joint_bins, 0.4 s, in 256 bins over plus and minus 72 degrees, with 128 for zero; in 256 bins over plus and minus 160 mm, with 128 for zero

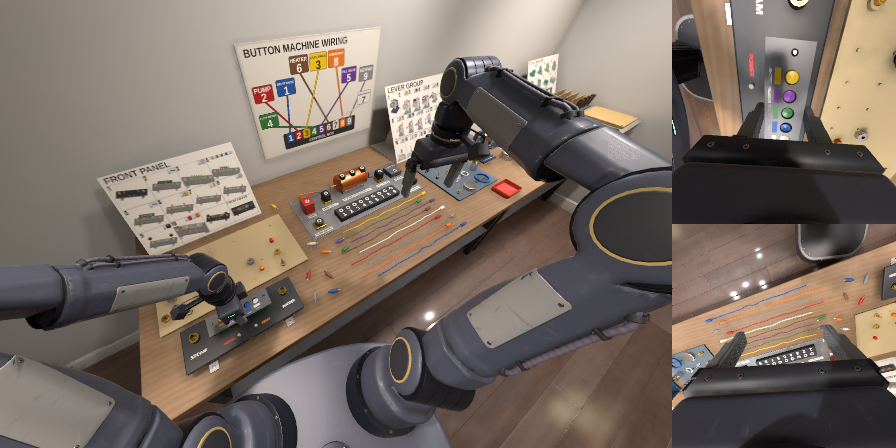R joints 25 2 19 82 -21 94 -8, 380 -367 355, 0 0 -100, 0 100 0, 110. L joints -4 24 8 128 -40 38 -31, 346 163 73, 3 1 -100, 97 24 3, 53. Torso joints 493. Base. Camera 45 -25 704, 62 -20 -75, -31 -95 0

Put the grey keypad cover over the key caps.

128 128 128 128 128 128 128 255 128 130 127 128 126 126 130 101 128 128 128 128
